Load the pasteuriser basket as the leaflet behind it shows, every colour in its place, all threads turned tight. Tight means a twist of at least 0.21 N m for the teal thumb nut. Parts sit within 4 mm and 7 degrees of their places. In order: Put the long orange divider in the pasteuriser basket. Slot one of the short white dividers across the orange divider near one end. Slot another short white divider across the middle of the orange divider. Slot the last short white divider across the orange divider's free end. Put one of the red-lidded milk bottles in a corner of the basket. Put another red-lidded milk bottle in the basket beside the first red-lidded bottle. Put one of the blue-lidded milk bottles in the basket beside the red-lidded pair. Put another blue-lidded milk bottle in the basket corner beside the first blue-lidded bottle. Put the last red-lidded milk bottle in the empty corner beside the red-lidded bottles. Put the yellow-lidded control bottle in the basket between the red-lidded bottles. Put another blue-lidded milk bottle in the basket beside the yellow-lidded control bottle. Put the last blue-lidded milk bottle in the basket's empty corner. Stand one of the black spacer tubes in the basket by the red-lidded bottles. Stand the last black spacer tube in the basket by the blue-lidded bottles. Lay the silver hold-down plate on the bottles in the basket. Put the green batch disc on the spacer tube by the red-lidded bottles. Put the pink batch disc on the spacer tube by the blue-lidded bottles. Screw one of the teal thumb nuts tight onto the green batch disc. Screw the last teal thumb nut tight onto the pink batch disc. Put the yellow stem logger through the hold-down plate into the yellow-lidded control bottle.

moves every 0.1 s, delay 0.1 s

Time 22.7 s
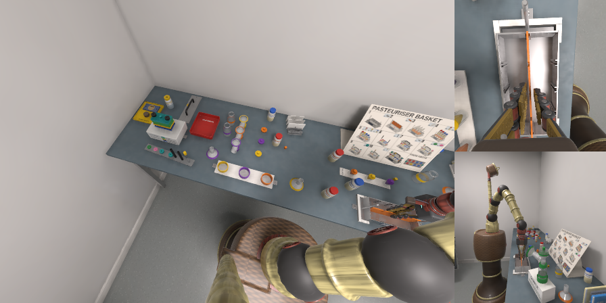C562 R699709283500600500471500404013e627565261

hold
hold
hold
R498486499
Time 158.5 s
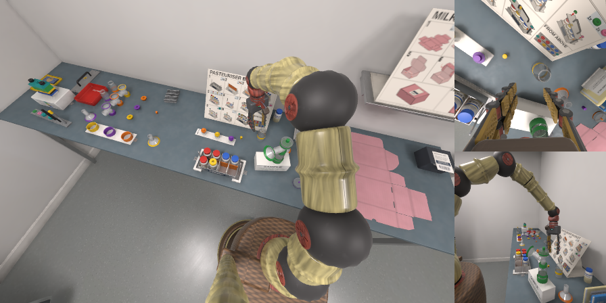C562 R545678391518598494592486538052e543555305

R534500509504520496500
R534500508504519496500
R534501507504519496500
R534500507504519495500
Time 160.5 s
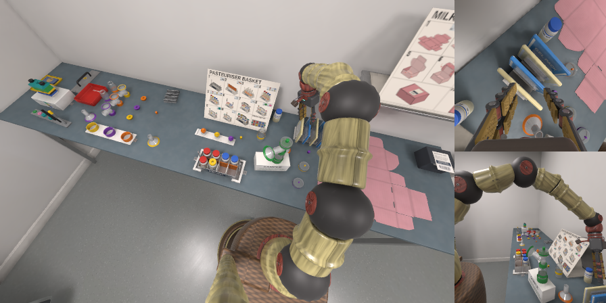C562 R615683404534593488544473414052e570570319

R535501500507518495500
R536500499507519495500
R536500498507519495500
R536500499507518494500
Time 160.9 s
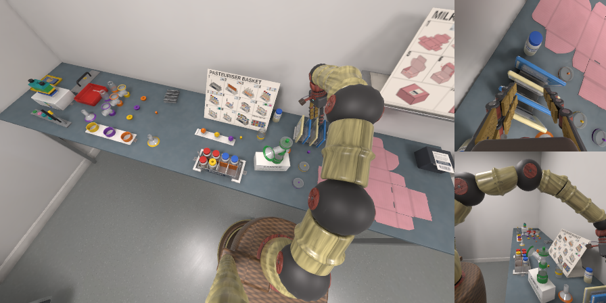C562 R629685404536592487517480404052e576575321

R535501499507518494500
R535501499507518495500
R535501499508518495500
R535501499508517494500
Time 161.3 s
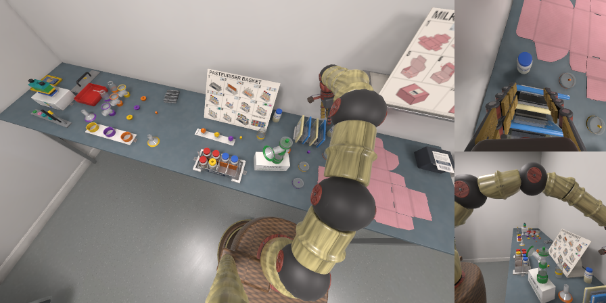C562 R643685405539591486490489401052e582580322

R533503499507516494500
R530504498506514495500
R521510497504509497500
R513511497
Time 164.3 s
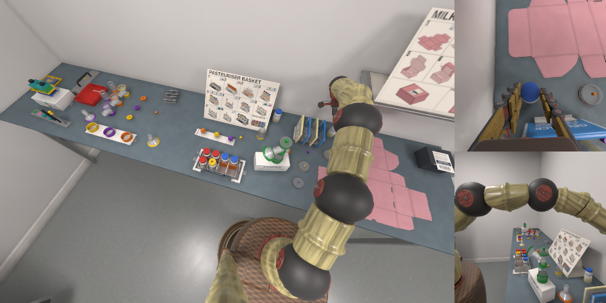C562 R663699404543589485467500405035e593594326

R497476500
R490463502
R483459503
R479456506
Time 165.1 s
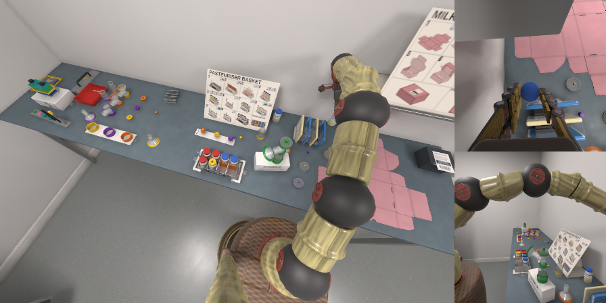C562 R651670409543589486468500405035e584580323

R482467496496493503500
R481474490494488505500
R478479488493485506500
R475482487492483507500
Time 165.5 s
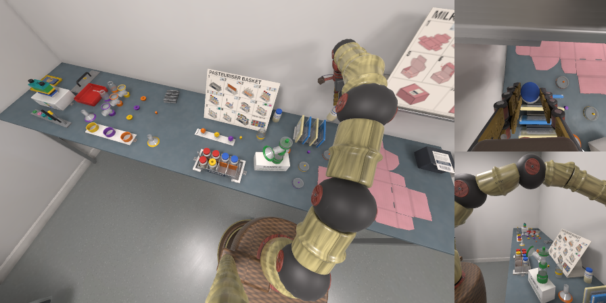C562 R644660407541590485480493402035e582574320

R474482488492483507500
R475482488492483508500
R475482487492483508500
R475482487493482507500
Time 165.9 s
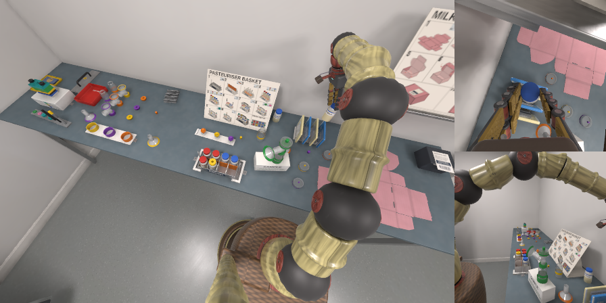C562 R633654403535592484505481402035e578566315

R475482487493482507500
R475482487493482508500
R475482488493483508500
R476482488494483508500
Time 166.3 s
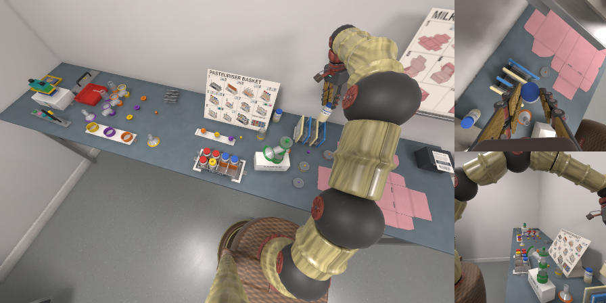C562 R623647398530594484533474409035e574559310

R475482488494482507500
R475482487494482507500
R475482487494482508500
R476482487495482508500
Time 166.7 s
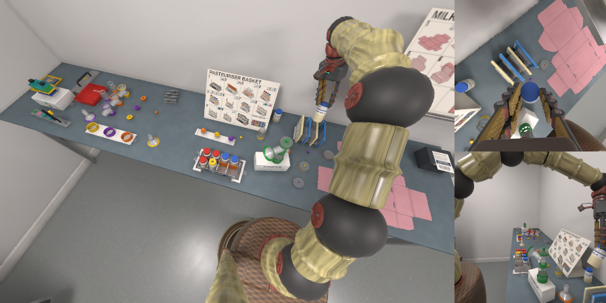C562 R612640394525595483557471423035e570553305

R476482488495482508500
R476481487495482508500
R476482487495482508500
R476482487496482508500
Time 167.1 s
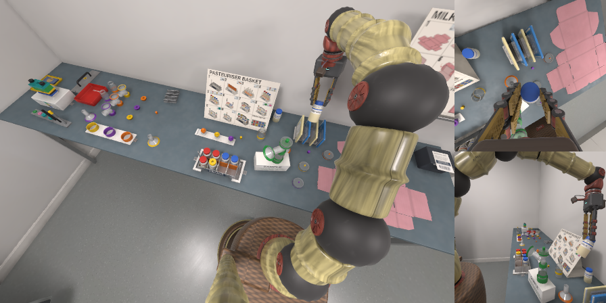C562 R602634389519597482578474443035e567548300

R475482487496482508500
R475482488497482508500
R476484488497482508500
R476487487497482508500
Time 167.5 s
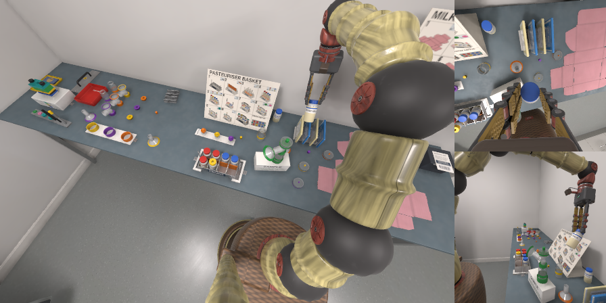C562 R592627385513597481592481466035e564544295

R476489488497482508500
R475492487497481508500
R475493487498481508500
R475496487498482509500
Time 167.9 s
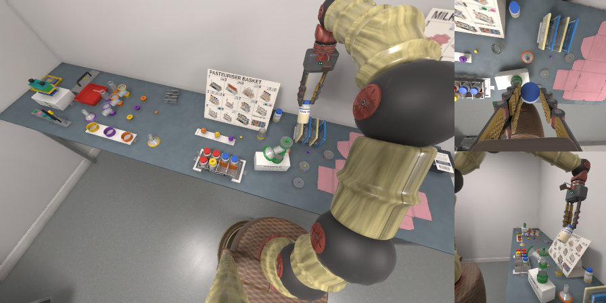C562 R581624380508598480599491493035e561541291

R476497487498482509500
R477498488499482508500
R476498488499481508500
R475497487499481508500
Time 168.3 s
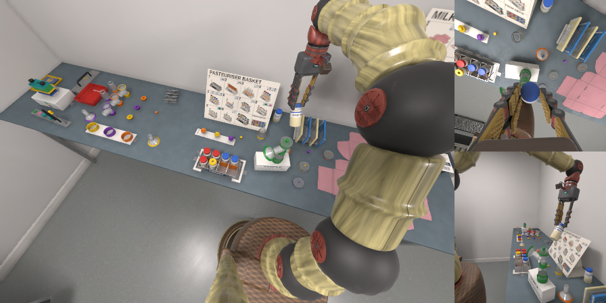C562 R571623376502598480598502519035e558538286

R475498487499482509500
R476498487500482509500
R476499487500482509500
R476498487501481508500
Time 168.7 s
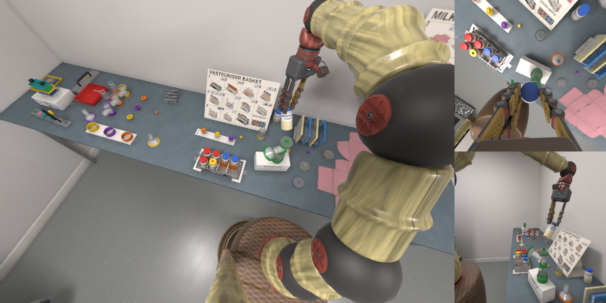C562 R561623371496598479589514544035e556536282

R475497488501482508500
R475498488501482508500
R476498488501482509500
R476498487501481509500
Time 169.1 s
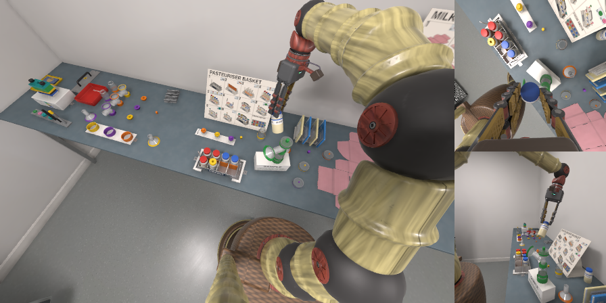C562 R550623367491597478572522566035e554535279

R476497487502482509500
R476498487502482509500
R476498487502482509500
R475498488502482509500
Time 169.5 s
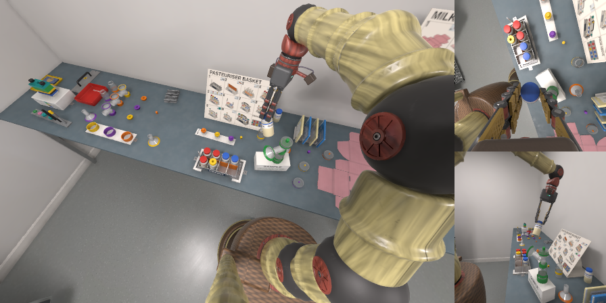C562 R540623362484596478549527583035e552533275

R475498488503482509500
R476498487503482509500
R476497487504482509500
R476500487504482509500
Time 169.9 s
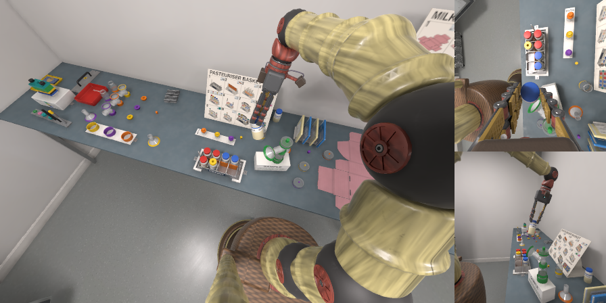C562 R530623358479595477523528593035e551532272

R476505488504482509500
R475511488504482509500
R477515488504484508500
R486511492503490505500
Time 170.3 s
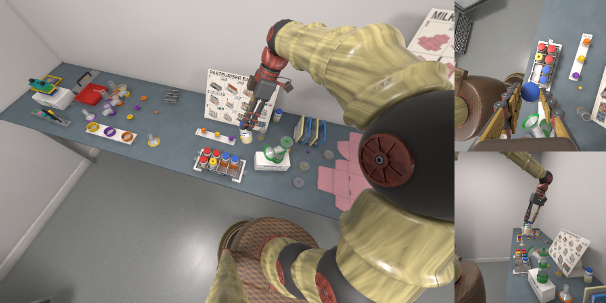C562 R519627353473593476495523597035e549532269

R496503496
hold
hold
hold
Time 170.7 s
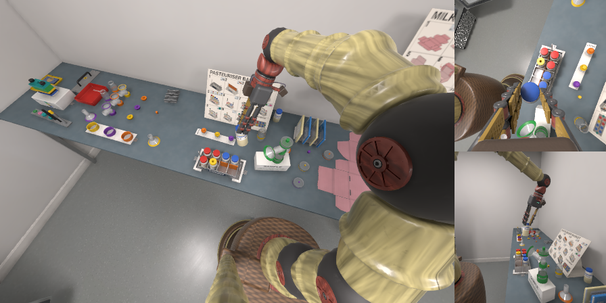C562 R517629352472593476488521597035e549532269

hold
R501498498
hold
hold
R491512494502492504500
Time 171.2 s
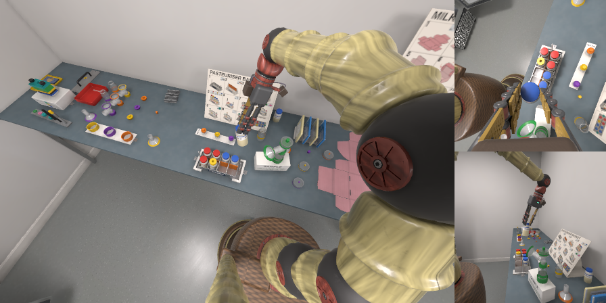C562 R517629352472593476489521597035e549532269

R481527489504485507500
R475540487505482509500
R475543487506483509500
R476546487507483509500
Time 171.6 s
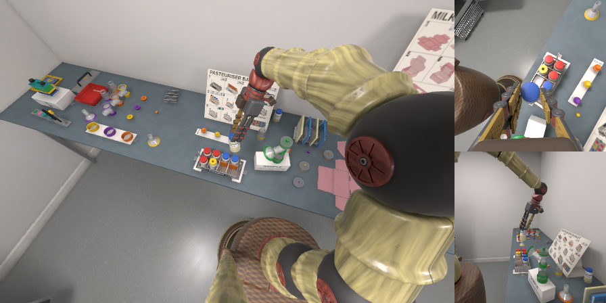C562 R509641349468591475468514594035e547534271

R477547487507484509500
R481550490505487508500
R486552492504490506500
R493550495503494503500
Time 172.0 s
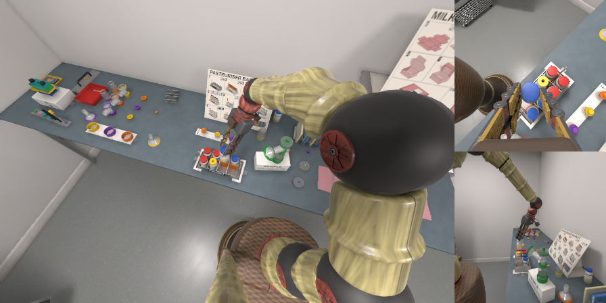C562 R500662345463589475448503585035e544539277

R498544497
R500533498
R501522498
R501510499
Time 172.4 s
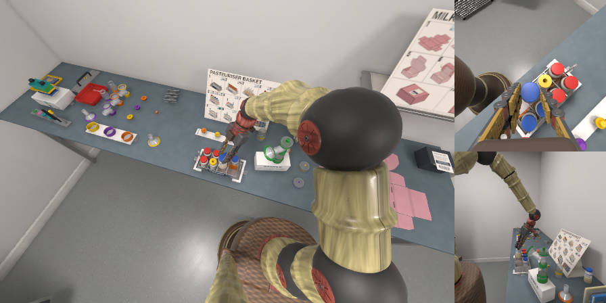C562 R499679344463589475445500584035e542545285

R501503498500500501500
hold
hold
hold
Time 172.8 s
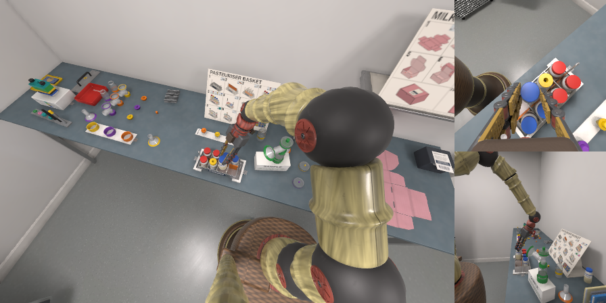C562 R499681344462589475445500584035e542547287

R500498499
R500499499501499499500
R500501499
R500503498
R501504498
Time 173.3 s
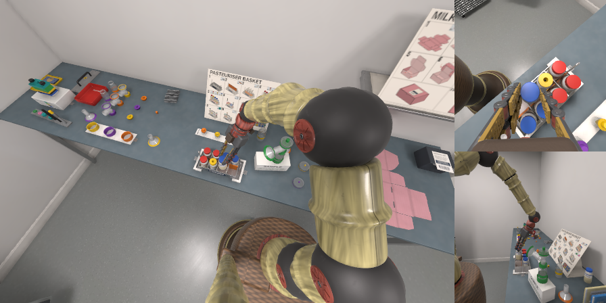C562 R498682344463590475444500583035e541547287

R501504498
R501503499
R501503499
R501504499
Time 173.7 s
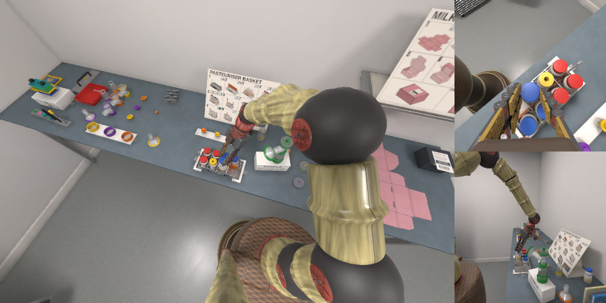C562 R498685344463590475444500583035e541548288

R501504498
R501504498
R501503499
R500504499
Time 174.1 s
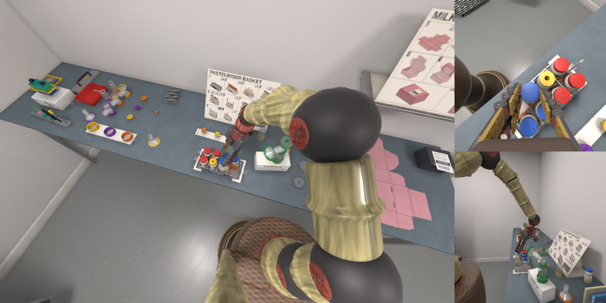C562 R499687344463590475444500583035e541549289

R500503499
hold
hold
R501498498
hold
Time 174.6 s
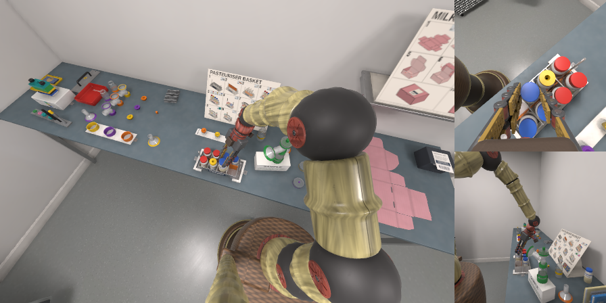C562 R498689344463590475444500583035e540550290

R501499499
R501505499
R501511499
R501515499
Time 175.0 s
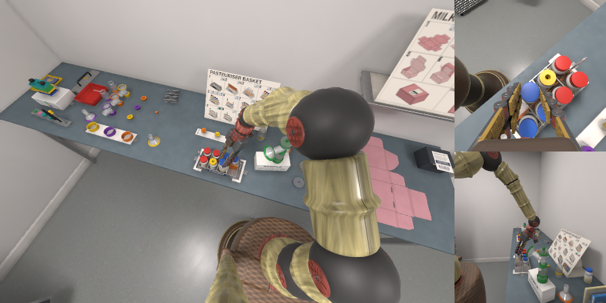C562 R499691344463590475444500583035e540550291

R501515499
R501512498
R501507498
hold
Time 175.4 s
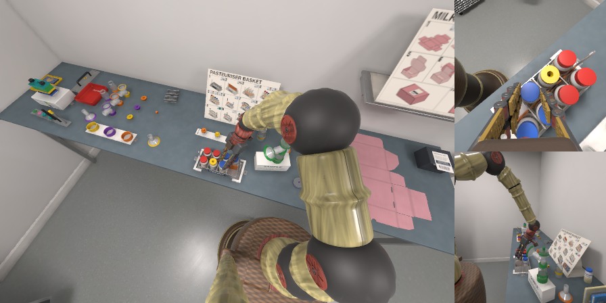C562 R499697344463589475444500583035e540554294

hold
hold
R500498499500500500510
hold
hold
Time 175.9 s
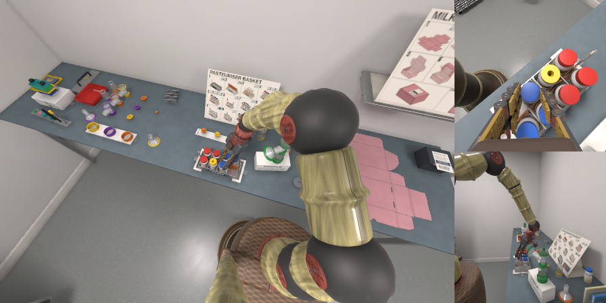C562 R499697344463590475444500583035e539554295

hold
hold
hold
hold
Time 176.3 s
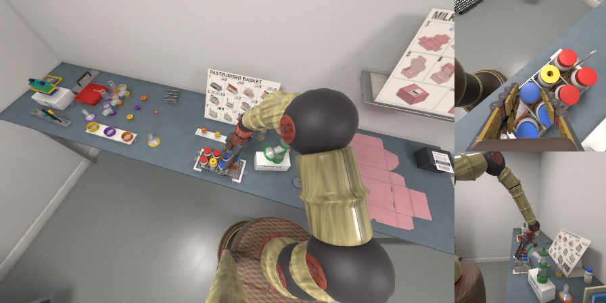C562 R498697344463590475444500583045e539554295

hold
R501488499
R501476499
R502465503500501500500
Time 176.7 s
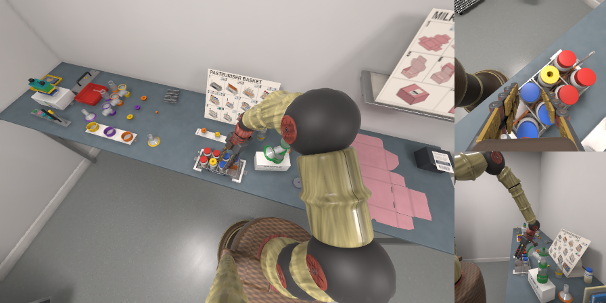C562 R499695344463590475444500583045e540554294

R505464507499503499507
R512471523499506498500
R518481539500509496500
R522490549500511495500
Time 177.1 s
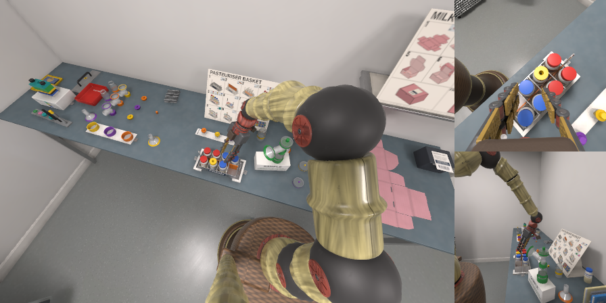C562 R502682351463590477449501586046e542548290

R524493551500512494500
R525494550500512494500
R526494548501513494500
R530494546501513494500
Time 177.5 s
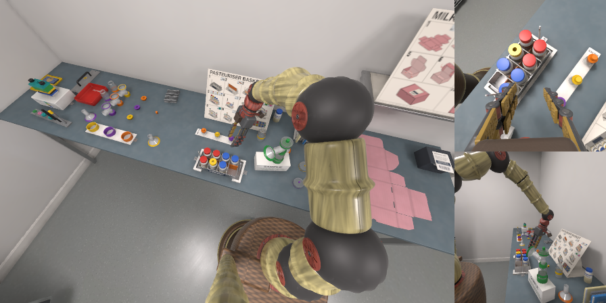C562 R511680371467593482465506593052e544552298

R535495543502513494500
R541496538502513495500
R546496532502513495500
R550497525502513495500
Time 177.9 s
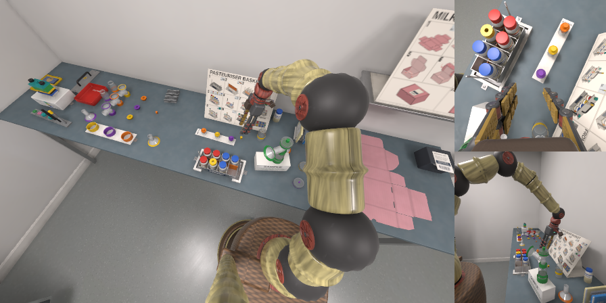C562 R526679389472595489483506598052e549556305

R553498519502513495500
R555499512502512496500
R557499507502511496500
R557499504502510496500
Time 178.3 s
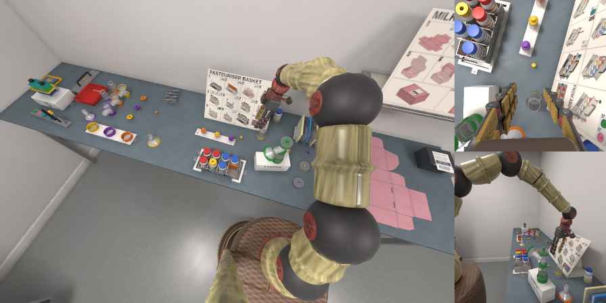C562 R547678396476597495501505600052e556558308

R557499504502510497500
R555500510502510497500
R552501518501510497500
R544503530501509497500
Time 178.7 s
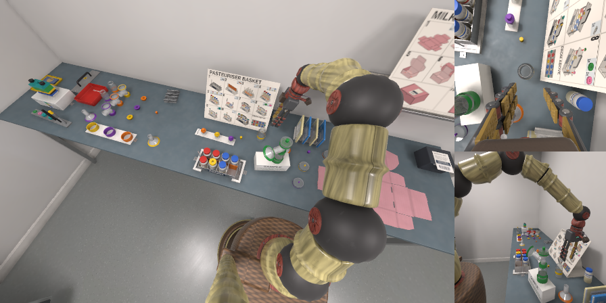C562 R570679400479598501515503599052e565559309

R535504541501507497500
R525505549501506498500
R517505551502505498500
R511510545502504499500
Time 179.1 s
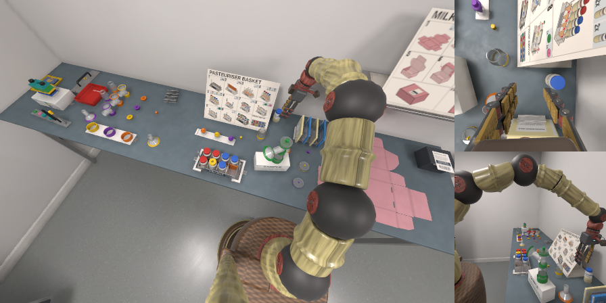C562 R583681417482598503525502597052e572570319

R506515535502503499500
R502518520
R499516509
R498509501
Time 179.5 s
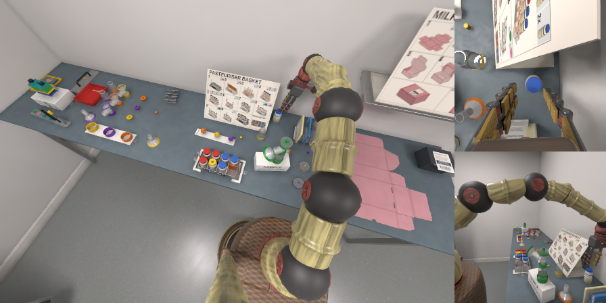C562 R585688430483598504529501596052e574584328

hold
hold
hold
R499505501
